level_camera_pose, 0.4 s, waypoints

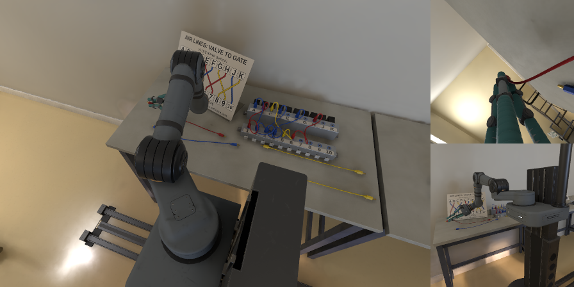R -307 720 750, -81 40 42, 35 92 -18, 17. Base. Camera 798, 0 82 57, 100 0 0
R423680438419540542535592482017 B500500500

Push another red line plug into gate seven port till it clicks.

R424674413422549538546587482000
